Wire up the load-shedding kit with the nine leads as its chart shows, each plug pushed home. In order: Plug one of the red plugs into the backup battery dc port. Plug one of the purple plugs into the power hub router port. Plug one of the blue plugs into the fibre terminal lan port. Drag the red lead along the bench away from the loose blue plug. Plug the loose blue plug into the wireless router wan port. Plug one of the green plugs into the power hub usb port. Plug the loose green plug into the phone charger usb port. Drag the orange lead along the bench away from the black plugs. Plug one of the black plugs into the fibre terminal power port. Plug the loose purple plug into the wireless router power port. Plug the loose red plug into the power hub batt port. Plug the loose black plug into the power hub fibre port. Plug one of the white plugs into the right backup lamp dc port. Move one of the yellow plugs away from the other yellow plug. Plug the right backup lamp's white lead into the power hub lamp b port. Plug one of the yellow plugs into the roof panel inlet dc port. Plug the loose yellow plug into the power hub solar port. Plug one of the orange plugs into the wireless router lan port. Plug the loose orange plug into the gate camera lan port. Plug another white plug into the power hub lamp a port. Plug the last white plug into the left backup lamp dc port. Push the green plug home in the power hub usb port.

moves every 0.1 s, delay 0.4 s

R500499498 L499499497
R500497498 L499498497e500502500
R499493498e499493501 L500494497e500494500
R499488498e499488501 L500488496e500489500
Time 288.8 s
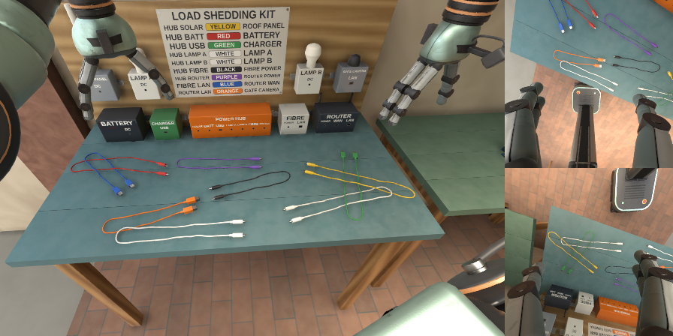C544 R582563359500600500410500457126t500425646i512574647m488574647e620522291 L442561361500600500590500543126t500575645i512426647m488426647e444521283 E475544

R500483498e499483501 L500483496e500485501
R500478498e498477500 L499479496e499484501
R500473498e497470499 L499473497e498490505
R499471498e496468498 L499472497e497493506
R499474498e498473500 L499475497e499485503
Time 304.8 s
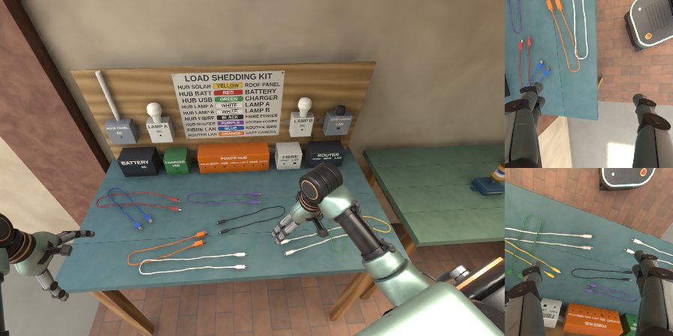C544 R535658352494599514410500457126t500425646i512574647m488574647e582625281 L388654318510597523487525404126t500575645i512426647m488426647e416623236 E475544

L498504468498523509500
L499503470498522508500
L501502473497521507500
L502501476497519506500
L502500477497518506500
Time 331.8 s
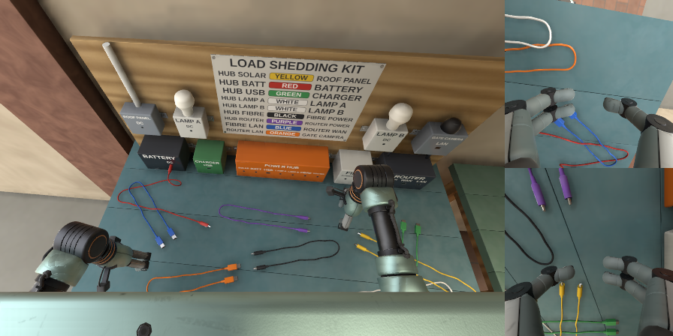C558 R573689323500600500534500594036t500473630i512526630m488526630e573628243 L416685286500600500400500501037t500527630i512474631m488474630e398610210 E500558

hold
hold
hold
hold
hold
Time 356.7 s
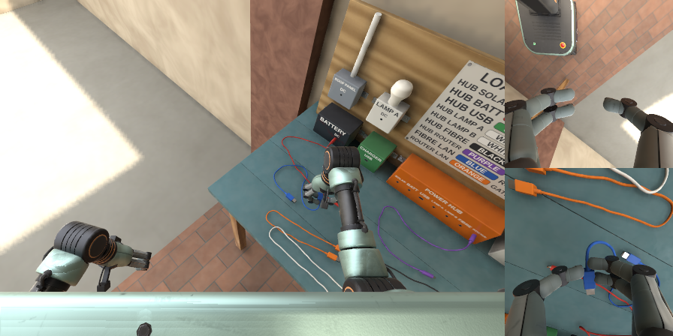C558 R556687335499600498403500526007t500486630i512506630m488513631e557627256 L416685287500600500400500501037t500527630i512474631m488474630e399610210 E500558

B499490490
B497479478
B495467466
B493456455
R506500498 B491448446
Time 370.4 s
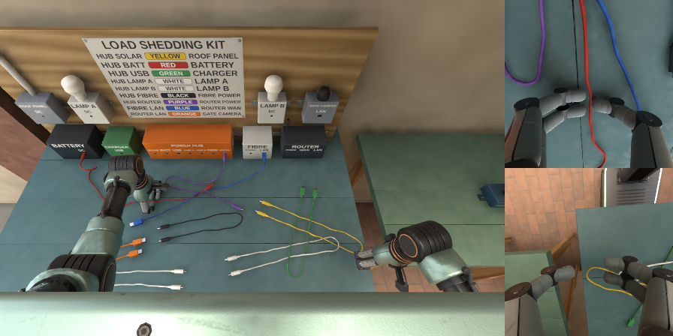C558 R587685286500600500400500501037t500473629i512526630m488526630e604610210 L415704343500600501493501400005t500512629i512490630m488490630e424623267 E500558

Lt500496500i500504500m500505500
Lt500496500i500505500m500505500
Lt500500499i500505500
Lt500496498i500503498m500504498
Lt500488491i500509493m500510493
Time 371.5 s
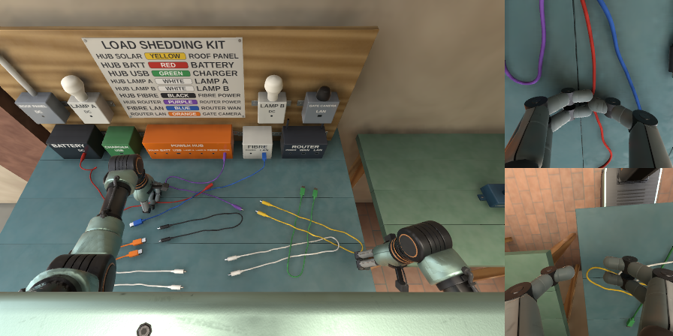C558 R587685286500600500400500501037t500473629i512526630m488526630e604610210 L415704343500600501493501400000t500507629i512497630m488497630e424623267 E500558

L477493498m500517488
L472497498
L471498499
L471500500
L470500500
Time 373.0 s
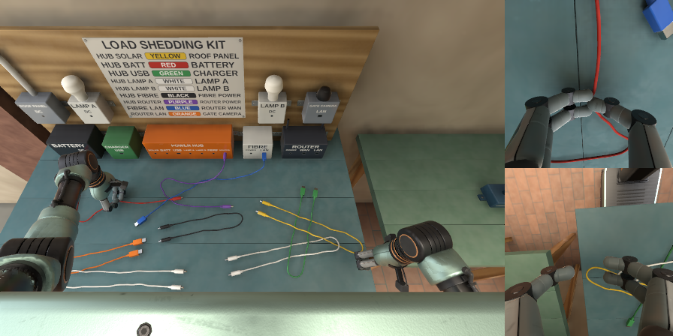C558 R588685285500600500400500501037t500473629i512526630m488526630e604610209 L381701343500600500493500400000t500507630i512497630m488498631e406612275 E500558

L487499500
L496499499
hold
hold
hold
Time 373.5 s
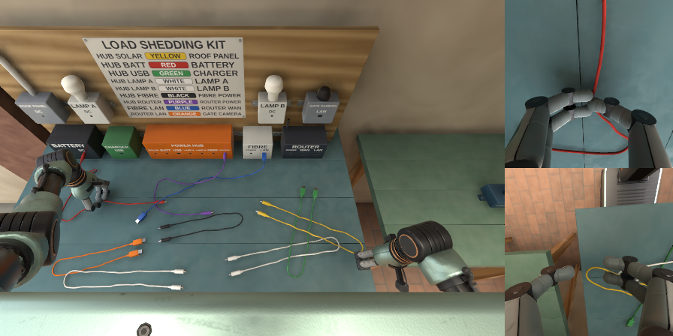C558 R588685285500600500400500501037t500473629i512526630m488526630e605610209 L368701344500600500493500400000t500507630i512497630m488498631e403604283 E500558

hold
L501499500
hold
L500501499
L500505499
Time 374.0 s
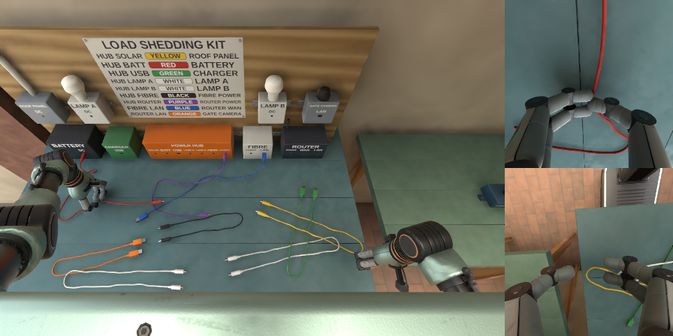C558 R588685285500600500400500501037t500473629i512526630m488526630e605610209 L368701344500600500493500400000t500507630i512497630m488498631e403604283 E500558

L501506499
hold
hold
hold
hold
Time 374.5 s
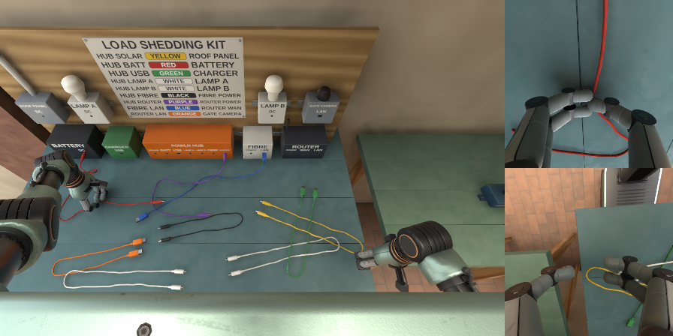C558 R588685285500600500400500501037t500473629i512526630m488526630e605610209 L368703344500600500493500400000t500507630i512497630m488498631e404601288 E500558

hold
Lm500516488
Lt500489490i500507493m500507493
Lt500506497i500490498m500490498
Lt500519500i500481500m500481500
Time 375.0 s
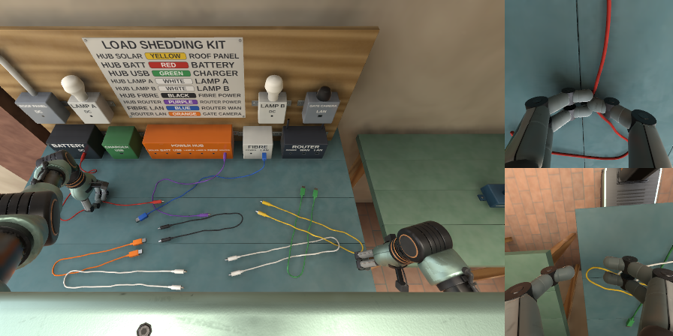C558 R588685285500600500400500501037t500473629i512526630m488526630e605610209 L368704344500600500493500400000t500507630i512497630m488498631e404601288 E500558

Lt500522502i500478502m500478501
Lt500515503
Lt500506501
Lt500501500i500498500
hold
hold
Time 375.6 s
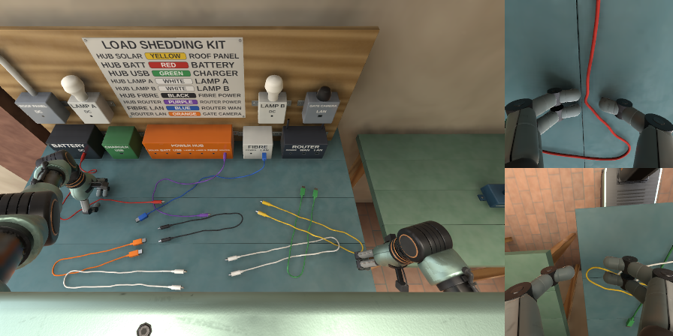C558 R588685285500600500400500501037t500473629i512526630m488526630e605610209 L368704344500600500493500400033t500526630i512476631m488477630e404601288 E500558

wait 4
L500498499
L500492499
L500485499
L500482497
L501481498
L501482499
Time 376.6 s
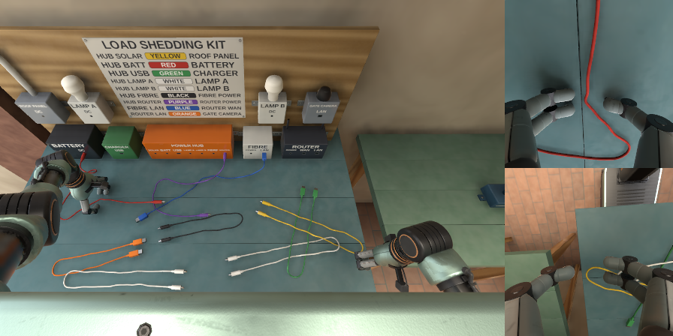C558 R588685285500600500400500501037t500473629i512526630m488526630e604610209 L368702344500600500493500400036t500527630i512474631m488474630e404603286 E500558

L501483500
L500490499
L500496499
hold
hold
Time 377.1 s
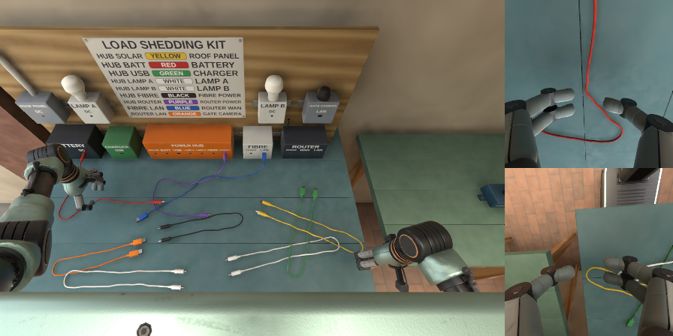C558 R588685285500600500400500501037t500473629i512526630m488526630e605610209 L368694344500600500493500400036t500527630i512474631m488474630e400607276 E500558

hold
L511497495500495500500
L524496491500489500500
L539495485500483500500
L549494482500479500500
L556494480500476500500
L555495481500475499500
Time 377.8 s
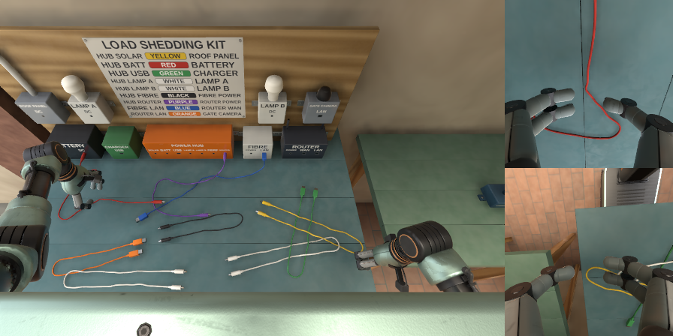C558 R588685285500600500400500501037t500473629i512526630m488526630e605610209 L371692343500600500498500400036t500527630i512474631m488474630e401610271 E500558

L553500482500476499500
L547504484500479499500
L538506487500483500500
L527505490500487500500
L514503494
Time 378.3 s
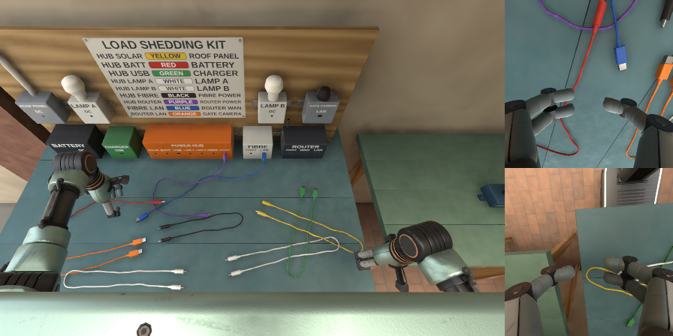C558 R587685285500600500400500501037t500473629i512526630m488526630e604610210 L396690334500600500537500407036t500527630i512474631m488474630e408620255 E500558

hold
hold
hold
hold
hold
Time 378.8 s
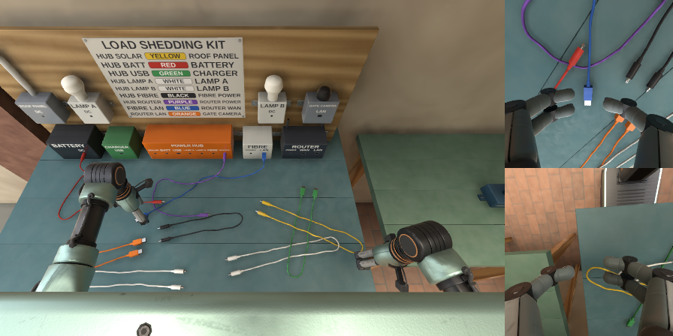C558 R587685286500600500400500501037t500473629i512526630m488526630e604610210 L411693329500600500557500418036t500527630i512474631m488474630e415624250 E500558

L499508501500499500500t500495500i500504500m500504501
L498517503i500505500
L498520502t500498500i500501500m500502500
L498518502t500495497i500503498m500503498
L497513503500501500500t500499500i500502500m500502500
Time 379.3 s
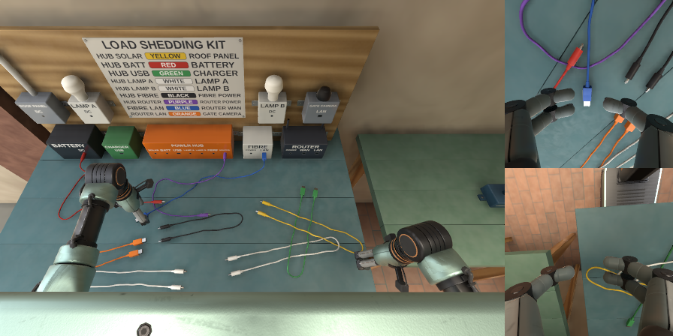C558 R587685285500600500400500501037t500473629i512526630m488526630e604610209 L411693329500600500557500418036t500527630i512474631m488474630e415624250 E500558

L496508505500503500500t500498499i500504499m500504499
L495503507500505500500t500493496i500508497m500508497
L494501508501505500500t500501501i500500501m500500501
L496503504501502500500t500503502
L499506499500499500500i500496502m500496502
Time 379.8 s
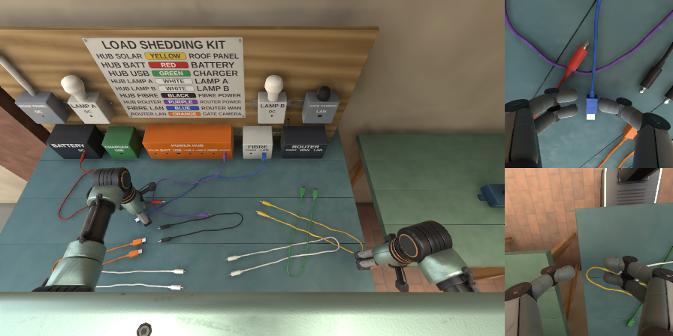C558 R587685285500600500400500501037t500473629i512526630m488526630e604610209 L410702331500600499557499418025t500521629i512479630m488479630e418624255 E500558

L501505497
hold
Li500498501
Li500498501m500499501
hold
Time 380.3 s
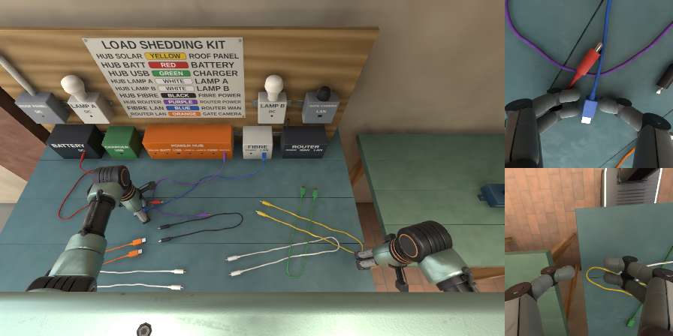C558 R587685285500600500400500501037t500473629i512526630m488526630e604610209 L408704333500600500553500416024t500521629i512481630m488480630e418624258 E500558

L500500498i500497501
L501499498t500501501
L501499499500505500500m500499501
L501499499500511500500
L501499499500513500500i500499501
L502499499500511500500i500500501
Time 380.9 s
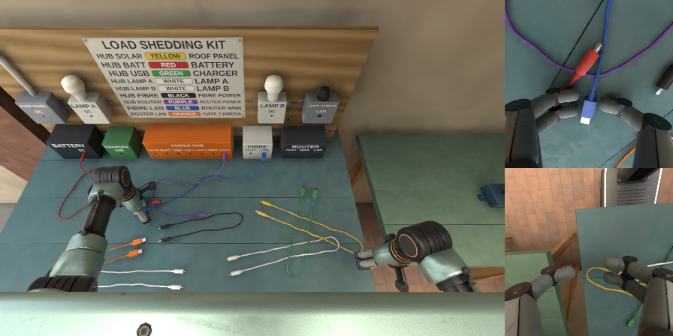C558 R587685286500600500400500501037t500473629i512526630m488526630e604610210 L408704333500600500554500416026t500522629i512479630m488479631e418624257 E500558

L501501500500506500500
L500503499500503500500i500501500
L500503499t500499500
Lt500499500
hold
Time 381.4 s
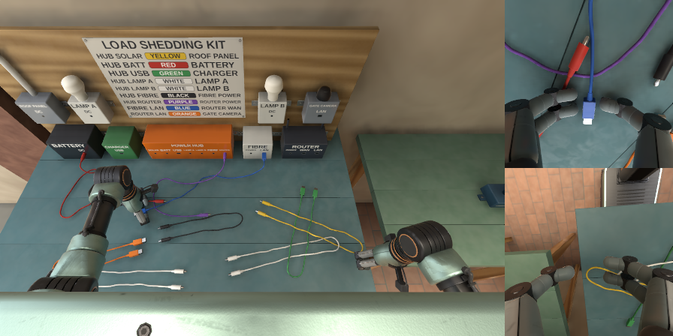C558 R587685286500600500400500501037t500473629i512526630m488526630e604610210 L409704334500600500538500408027t500523630i512478631m488479631e418624257 E500558

Li500501501
hold
hold
hold
hold
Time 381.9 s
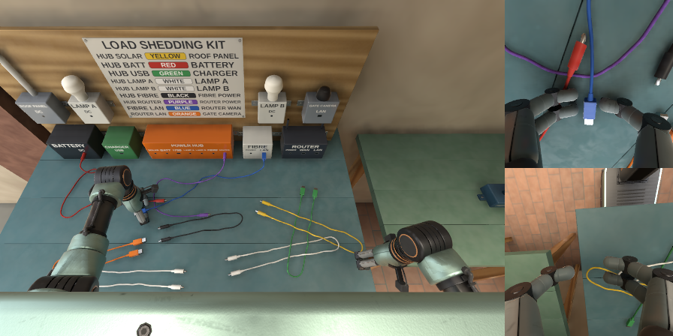C558 R587685286500600500400500501037t500473629i512526630m488526630e604610210 L409704334500600500537500407026t500522629i512478630m488479631e418624258 E500558

Lt500495500i500505500m500505500
hold
Li500505500m500505500
Lt500498500i500505500m500505500
Lt500498500m500505500
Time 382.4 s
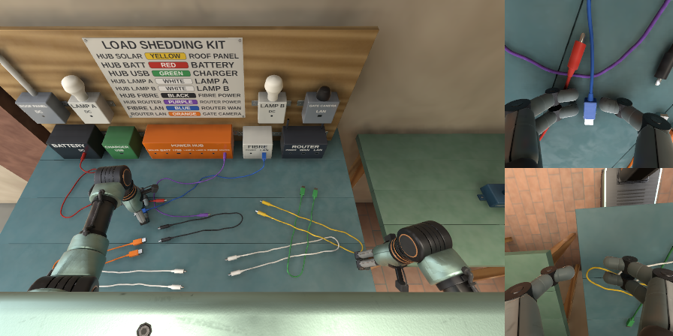C558 R587685286500600500400500501037t500473629i512526630m488526630e604610210 L409704334500600500537500407024t500521629i512480631m488480631e418624258 E500558

Lt500497500i500505500m500505500
Lt500502500m500499500
Li500505500
hold
Li500504501
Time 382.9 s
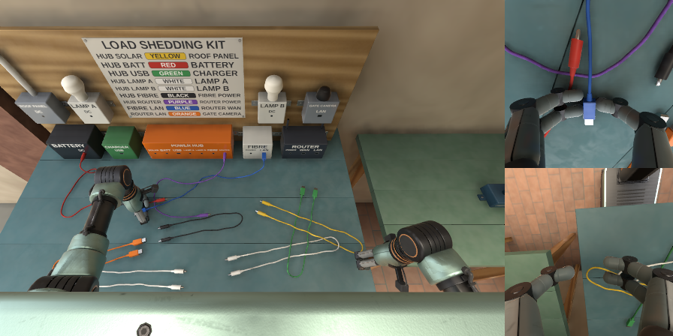C558 R587685286500600500400500501037t500473629i512526630m488526630e604610210 L409704334500600500537500407013t500517629i512486630m488487630e418624258 E500558

Li500504501
Li500504501
Li500505501
Li500505500
Li500505500
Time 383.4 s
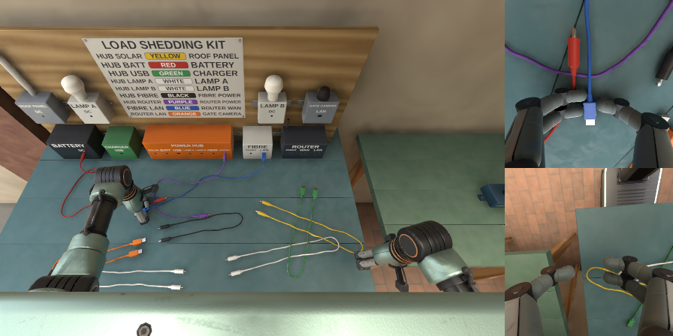C558 R587685286500600500400500501037t500473629i512526630m488526630e604610210 L409704334500600501537501407014t500519629i512490630m488486630e418624258 E500558

Lt500493498i500504498m500503499
Lt500485493i500509494m500510495
Lt500480488i500514490m500515492
L500499497t500481488i500516490m500515492
L500492497
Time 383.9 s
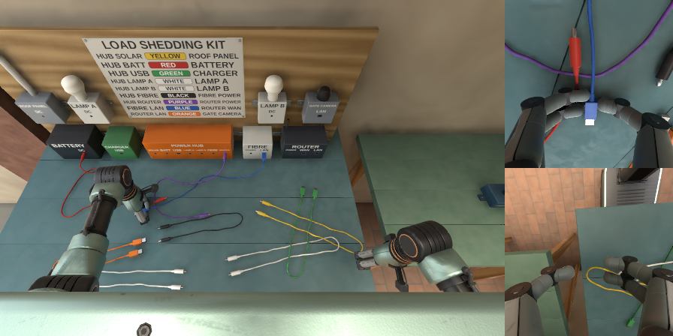C558 R587685285500600500400500501037t500473629i512526630m488526630e604610210 L409704334500600501537501407012t500518629i512493630m488486630e418624258 E500558

L501484498
L507477499500502500500t500482488i500517490m500516491
L516474500500506499500t500481488
L527475501500513499500
L535478501500521499500
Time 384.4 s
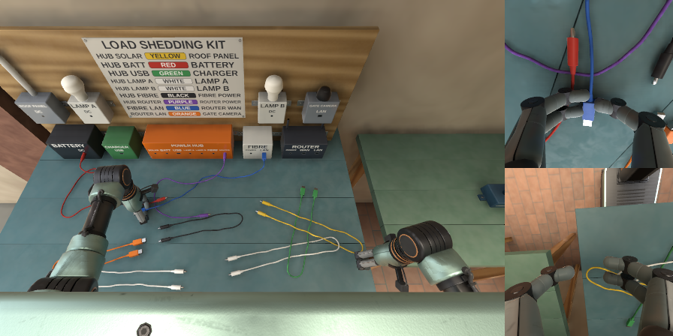C558 R587685285500600500400500501037t500473629i512526630m488526630e604610209 L409701333500600500537500407007t500514628i512493630m488487630e418624256 E500558

L537483501500529499500
L532488501500534500500
L526493501500536500500
L523495501499537499500
L521497500499537499500
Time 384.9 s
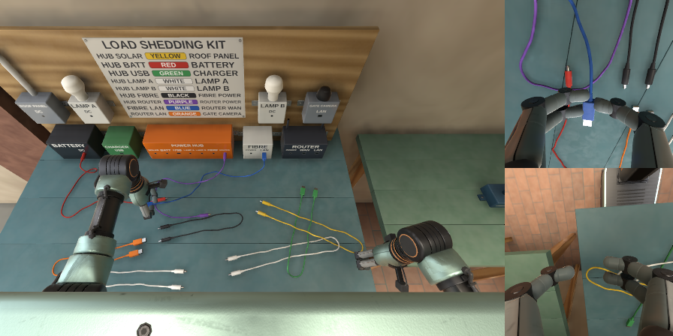C558 R587685285500600500400500501037t500473629i512526630m488526630e604610209 L423690334501600500508500400007t500514628i512493631m488487630e425626254 E500558

L519497500500535499500
L516498500500530499500
L511498500500522500500
L506499499500511500500
hold
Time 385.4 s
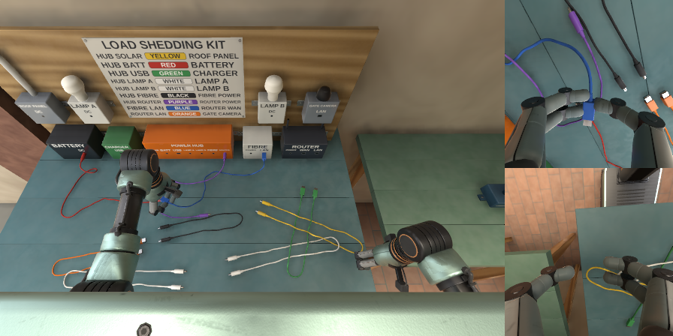C558 R587685285500600500400500501037t500473629i512526630m488526630e604610209 L436687334502600499446500416007t500514628i512493631m488487630e435628256 E500558

L499499499500500500500
hold
B500500499
B500500493
B501499482
